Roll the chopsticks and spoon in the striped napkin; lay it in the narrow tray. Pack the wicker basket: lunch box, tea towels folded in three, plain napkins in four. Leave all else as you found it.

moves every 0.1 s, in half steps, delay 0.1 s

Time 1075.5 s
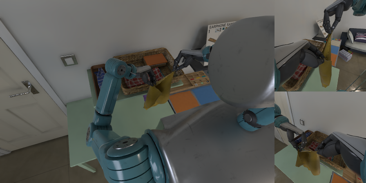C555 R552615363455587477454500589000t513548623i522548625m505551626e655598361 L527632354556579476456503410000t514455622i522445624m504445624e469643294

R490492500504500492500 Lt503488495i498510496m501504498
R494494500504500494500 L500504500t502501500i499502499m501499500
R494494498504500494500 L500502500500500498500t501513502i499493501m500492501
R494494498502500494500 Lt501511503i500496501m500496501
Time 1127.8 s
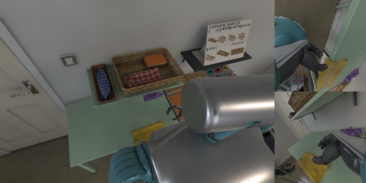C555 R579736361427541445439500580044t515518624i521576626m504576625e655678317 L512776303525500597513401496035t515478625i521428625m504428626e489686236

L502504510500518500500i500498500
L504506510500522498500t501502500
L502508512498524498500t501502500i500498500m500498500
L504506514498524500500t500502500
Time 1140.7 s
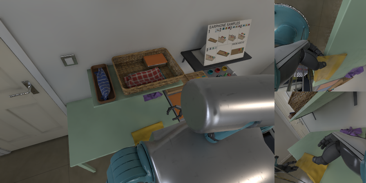C555 R578736361427541445439500580044t515518624i521576626m504576625e655678317 L518774315532500595495400502016t515468624i521437625m504437625e483687242

L500504500t501492498i499505498m500502499
Lt502484495i499510497m500505498
L502502500t501485495i499510497m500505498
L502502500t499504502i501498502m500502501
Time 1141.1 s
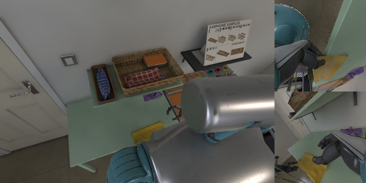C555 R578736361427541445439500580044t515518624i521576626m504576625e655678317 L518775315532500595495400502001t516458622i520444623m504440624e483687243

Lt499509503i501494502m500501502
L500504500m500502502
Lm500504501
L500502500m500505500
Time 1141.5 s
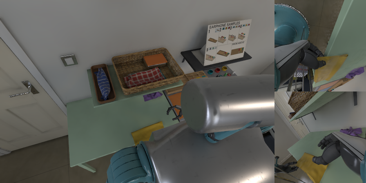C555 R578736361427541445439500580044t515518624i521576626m504576625e655678317 L518776315532500595495400502010t515466624i521438625m504442625e484687243

Lm500506500
Lm500506500
Lm500506500
Lt500497499i500502499m500501499
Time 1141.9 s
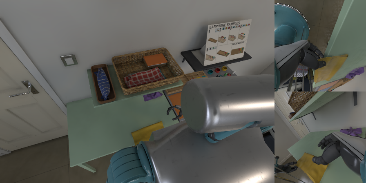C555 R578736361427541445439500580044t515518624i521576626m504576625e655678317 L518776315532500595495400502008t515467625i521438625m504449626e484687244

Lt501487496i499508497m500503497
Lt502478492i499514495m501505496
Lt503476490i499515495m501507496
Lt502480491i499511496
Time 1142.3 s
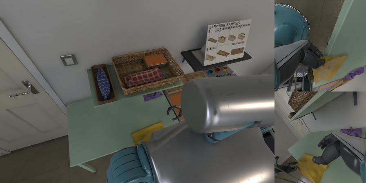C555 R578736361427541445439500580044t515518624i521576626m504576625e655678317 L518776315532500595495400502000t516459622i521445623m504451624e484687244

hold
Lm500508496
Li500511495
Lt502480491
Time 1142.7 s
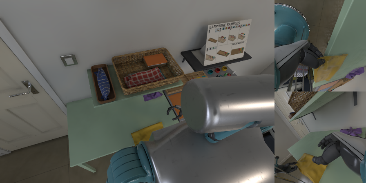C555 R578736361427541445439500580044t515518624i521576626m504576625e655678317 L518776315532500595495400502000t516458623i520445624m504451624e484687244

Li500512495
Lm501508496
hold
L500498500502502502500
L500492502502506506500
L498486502502510512500
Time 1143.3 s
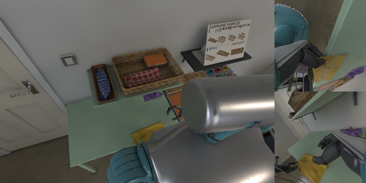C555 R579736361427541445439500580044t515518624i521576626m504576625e655678317 L518775315533500594496400501000t517458623i521444624m505451625e484687244

L498482502504512514500
L498480504504512516500
L498480504502512514500
L498478506504514514500
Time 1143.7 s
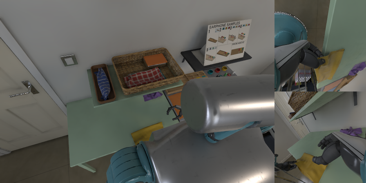C555 R578736361427541445439500580044t515518624i521576626m504576625e655678317 L518772316541502591507400499000t517458623i521445624m505451625e482686240

L498476506504514514500
L498474506504514516500
L500474506504516520500
L500472508507520524500
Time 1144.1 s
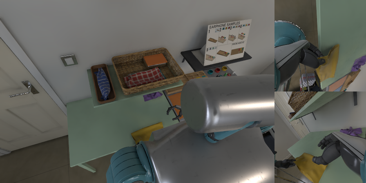C555 R578736361427541445439500580044t515518624i521576626m504576625e655678317 L518767317550504587518402495000t517458623i521444624m505451625e481684235

L498468510507522526500
L496466512507524526500
R500500500498500502500 L498466514509524526500
R498500500496500504500 L498466514509522526500
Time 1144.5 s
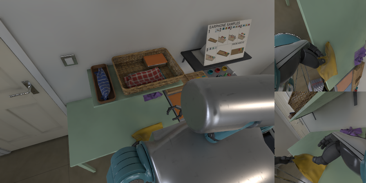C555 R579735361427541445439500580044t515518624i521576626m504576625e655678317 L518760319562511577534407486000t517458623i521444624m505451625e482682230

R498498502 L498464514507522526500
R498496502498502504500e502498504 L498460518507522526500
R498496500498502504500 L498460518507522526500
R498496500496502504500i500499500 L498460518507522526500
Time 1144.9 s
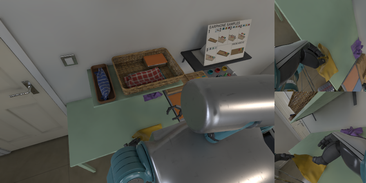C555 R578735361426537444440500580044t515518624i521576626m504576625e654678318 L518752322571521567548416474000t518458623i521444624m505451625e482680226

R496494500 L498460518507522526500e486494498
R494492502498500504500 L498458518507524526500
R492492502498500504500 L500458518507524526500
R492490502496502504500m500499500 L500458520507522526500
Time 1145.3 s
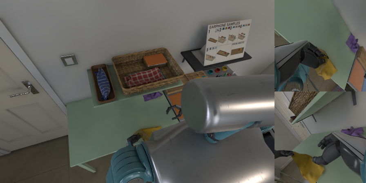C555 R577733362424534444440499580043t515518624i521575626m504576625e654678318 L518744325577533555558428462000t518458623i521444624m505452625e480679226

R492488502496502504500 L500456520507522526500
R492488502 L498456520507524526500
R490488502498500504500 L498456520507524528500
R490488502496500504500t500501500 L501456522507524528500
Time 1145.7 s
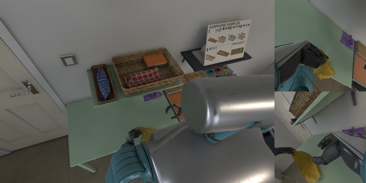C555 R575731362423531444441500581043t515518624i521575626m504575625e654678318 L518735329577546544563443448000t518458623i521444624m505452624e476679228

R490486504496502504500 L503454522507524526500
R490484504498502504500 L501452522507524526500e465500533
R488482502498500504500 L501452524507524526500e465500537
R488482502496500504500 L499452526507524526500e469500541
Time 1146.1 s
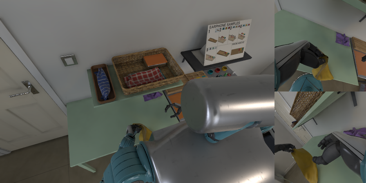C555 R573727363422527444442500581042t515518624i521575626m504575625e653679318 L518726333573559533563458435000t518458623i521444624m505452624e470679233

R488482504496502504500 L501452526507524526500e473500543
R488482504498502504500 L501452524507524526500e475502545
R486482504498502504500 L501450524507524526500e477502549
R486480504i500499500 L501448526507524526500e477500553
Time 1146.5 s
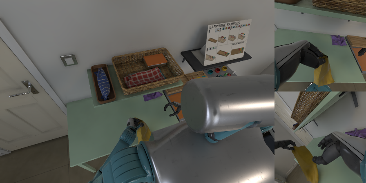C555 R570723364421524444442500582042t515518624i521575626m504575625e654678318 L518716338566571524557474422000t518458623i521444624m505452624e464679242

R486480504498500504500t500504500i500496500m501498500 L501448528507524528500e479498558
R486480504496500504500t499500500i500499500m501500500 L501448528507524528500e483498560
R484480504496502504500m500499500 L503448528507524526500e485498562
R484478504498502504500t500499500 L503446528507524526500e488496566
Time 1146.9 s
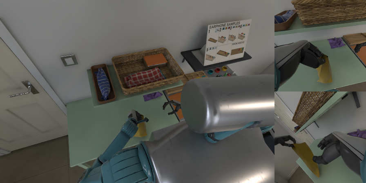C555 R567719364420521444443500582039t515520624i521573626m504575625e653678319 L517705343554583518546489412000t518458623i521444624m505452624e460679254

R484478502498502504500 L501446528507522526500e488494568
R486480504498500504500 L501452524505520524500e491492562
R492488502498500502500 L500472514502512514500e495494536
hold
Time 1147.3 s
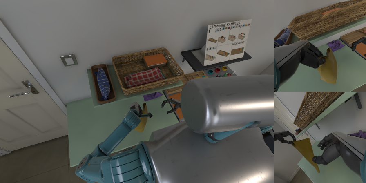C555 R564715365419518444443500582040t515519624i521574626m504574625e653678319 L517695349540590514533500406000t518458623i521444624m505452624e458678268

hold
hold
hold
hold
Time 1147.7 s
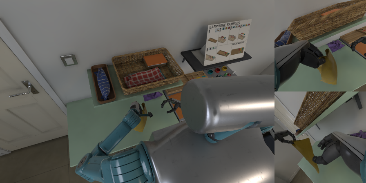C555 R564714365419518444444500583040t515519624i521574626m504574625e653678319 L517695349540591514533500406000t518458623i521444624m505452624e457678269

R500498500 L500498500
R500490500e492498488 L500490500e512498494
R500476500e482492480 L500476500e524492487
R500462498e479480478 L502462500e528480485
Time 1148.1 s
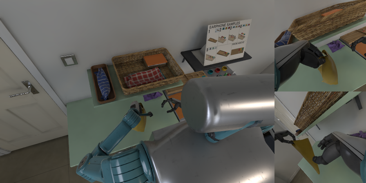C555 R564713365419518444444500583040t515519624i521574626m504574625e653678318 L517694349540590514533500406000t518458623i521444624m505452624e458678269

R500452500e482472480 L500452500e526472489
R500446500e486468482 L500446500e524468493
R500450500e488466486 L500450500e520468496
R500456500e488466490 L500456500e516466494
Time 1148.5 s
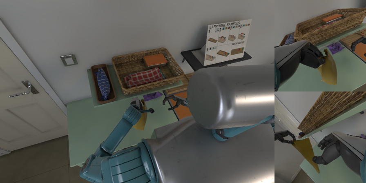C555 R564702365419518445444500583040t515519624i521574626m504574625e649673314 L517683349540590514533500406000t518458623i521444624m505452624e464672267

R500460500e488466490 L500460500e514466494
R500460500e488466492 L500460500e514466494
R500458500e488466492 L500458500e514466494
R500458500e488464492 L500458500e516466494
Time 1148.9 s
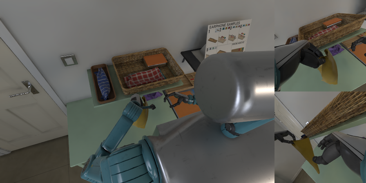C555 R564693365419518444444500583040t515519624i521574626m504574625e647665312 L517674349540591514533500406000t518458623i521444624m505452624e467665266

R500458500e488464492 L500458500e516466494
R500460500e486466492 L500460500e518466494
R500466500e484466492 L500466500e520468490
R500476500e480470494 L500476500e520470486
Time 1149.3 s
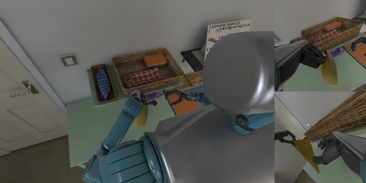C555 R564684365419518445444500583040t515519624i521574626m504574625e644658310 L517665349540590514533500406000t518458622i521444624m505452624e470658264

R500490500e484486496 Le518486488
Re492498498
hold
hold
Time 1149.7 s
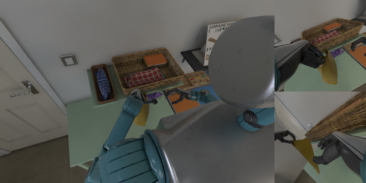C555 R564683365419518444444500583040t515519624i521574626m504574625e641654309 L517663349540591514533500406000t518458622i521444624m505452624e474654262

hold
hold
hold
hold
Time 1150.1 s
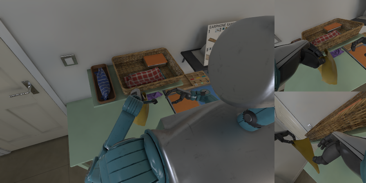C555 R564683365419518444444500583040t515519624i521574626m504574625e641654309 L517663349540591514533500406000t518458622i521444624m505452624e474654262

hold
hold
hold
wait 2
R496486500 L502490500500508500500
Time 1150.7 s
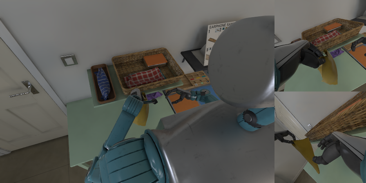C555 R564683365419518444444500583040t515519624i521574626m504574625e641654309 L517663349540591514533500406000t518458622i521444624m505452624e474654262

R494472502502498498500m500501500 L502480502500518500500
R492464502502496496500 L502476502500522500500
R492464502502496496500 L502476502500522500500
R492466500502496498500 L502476502500522500500
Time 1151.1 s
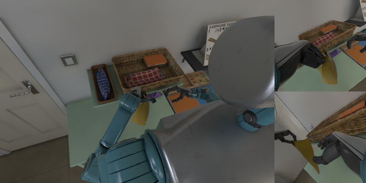C555 R563677366420520443442500582040t515519624i521574626m504575625e643653310 L517659349541591509521500402000t518458622i521444624m505452624e471653265

R494466500504498498500i500501500 L502474502500522500500
R492466500504498498500 L502474502500522500500
R492466500502496496500 L502476502500522500500
R492464502502496496500 L502476502500522500500
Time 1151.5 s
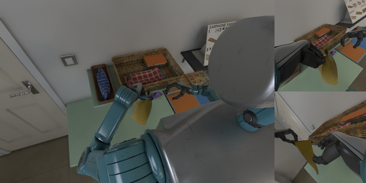C555 R561670365422523442440500580041t515519624i521575626m504575625e645652311 L518654349542591502505500400000t518458622i521444624m505452624e466650270

R494466502t500499500 L504476502500522500500
R494466502502498498500 L504476502500522498500
R492466502502496498500 L502476500500522498500
R492466502504496498500 L502476500500522500500
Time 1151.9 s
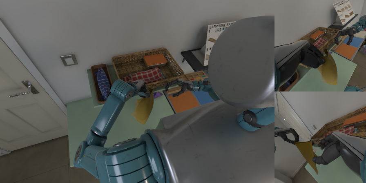C555 R560662366424526441439500579041t515518624i521575626m504575625e648650313 L519649349542590495489500401000t518458622i521444624m505452624e463647276

R492466500504498498500 L502476502500522500500
R494466500502498496500 L504476502500522500500
R494466500502496496500 L504476502500522500500
R492466502 L504476502500522500500
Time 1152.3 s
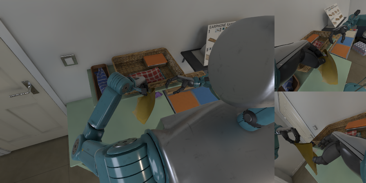C555 R558655366426529440437500578042t515518624i521575626m504575625e649649316 L519644349541591489473500404000t518458622i521444624m505452624e460643281

R492466502502498498500m500501500 L502476502500522500500
R492466502502498496500 L502476502500522500500
R492464502502496498500 L504476502500522500500
R494466502502496498500 L504476502500522500500
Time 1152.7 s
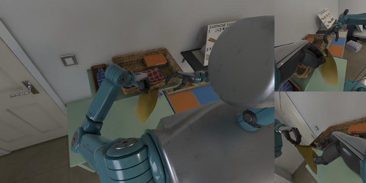C555 R557648366428531439435500576042t515518624i521575626m504576625e650647321 L520639349538591482457500410000t518458622i521444624m505452624e459640287

R494466500504498498500i500501500 L504476502500522500500
R492466500504498496500 L504476502500520500500
R492464500502496496500 L504476500500520500500
R492466502502496498500 L504476502500522500500
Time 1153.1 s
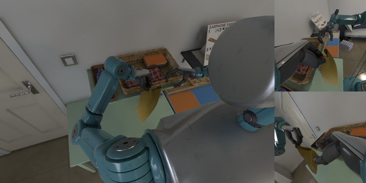C555 R555641366430534438434500575042t515518624i521576626m504576625e651645325 L520634349535591477444500417000t518458622i521444624m505452624e458636294

R492466502502498498500t500499501 L504476502500522500500
R492466502502498498500 L504476502500522500500
R494468500502496498500t500499500 L502476500500520500500
R496480500502498498500 L502484500500512500500
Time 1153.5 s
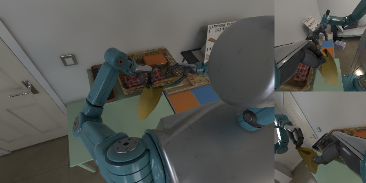C555 R554634367432536437432500573044t515517625i521576626m504576625e650643330 L521629349530591471431500428000t519458622i521444624m505452624e459632300

hold
L500500500
hold
hold
hold
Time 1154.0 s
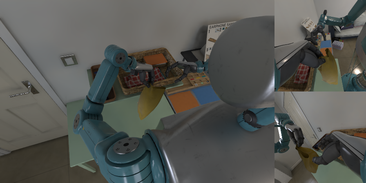C555 R553632367432537437432500573044t515517624i521576626m504576625e650642332 L521627349529591470428500430000t519458622i521444624m505452624e460630302

hold
hold
hold
hold
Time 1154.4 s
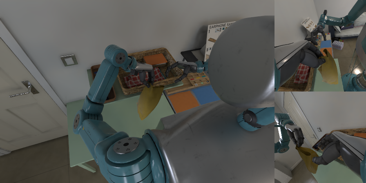C555 R553632367432537437432500573044t515517624i521576626m504576625e650642332 L521627349529591470429500430000t519458622i521444624m505452624e460630302

hold
hold
hold
hold
hold
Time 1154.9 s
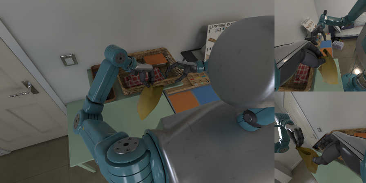C555 R553632367432537437432500573044t515517624i521576626m504576625e650642332 L521627349529591470429500430000t519458622i521444624m505452624e460630302

hold
hold
hold
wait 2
R496502492496504494500t500501500
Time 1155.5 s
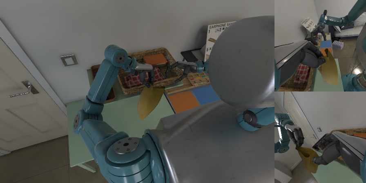C555 R553632367432537437432500573044t515517624i521576626m504576625e650642332 L521627349529591470429500430000t519458622i521444624m505452624e460630302

R490502482492508486500
R487502478490512484500
R485504478492512484500
R488506480492510484500
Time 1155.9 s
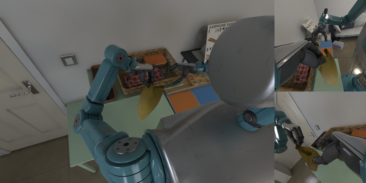C555 R552633364432540438436509576043t515518624i521576626m504576625e652641332 L521627349529591470429500430000t519458622i521444624m505452624e460630302

R488506480490510482500i500499500m500499500
R486504482490512482500
R486506482492510484500
R486506484494506492500t500501500
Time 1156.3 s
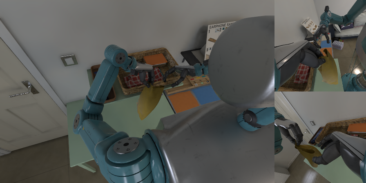C555 R549634360432544441444522580043t515518624i521575626m504575625e651640334 L521627349529591470429500430000t519458622i521444624m505452624e460630302

R484508484i500499500
R482510482500500500500m500499500
R482512482t500502500
R484512484t500504500i500497500m500498500
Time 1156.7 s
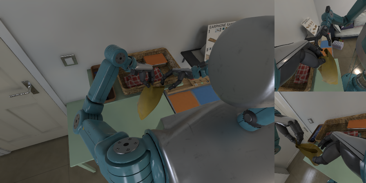C555 R545636357432545441447526581041t515518624i521574626m504575625e649642334 L521627349529591470429500430000t519458622i521444624m505452624e460630302

R486510486t500502500i500499500m500499500
R488508490
R492506494
hold
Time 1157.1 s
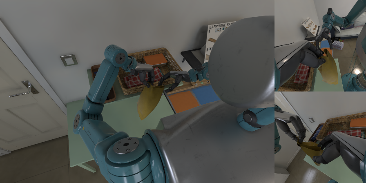C555 R542638354432545442447526581037t515521624i521573626m504573625e647643333 L521627349529591470429500430000t519458622i521444624m505452624e460630302

hold
Rt500502500i500497500m500497500
Rt500504499i500496499m500498499
Rt500501500i500498500m500498500
Rt500504500i500497500m500499500
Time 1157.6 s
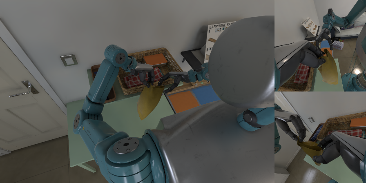C555 R542638353432545441447526581034t515522624i521571625m504571625e646644333 L521627349529591470429500430000t519458622i521444624m505452624e460630302

Rt500508499i500495499m500497500
Rt500502500i500498500m500497500
Rt500504499i500497499
Rt500498501i500501501
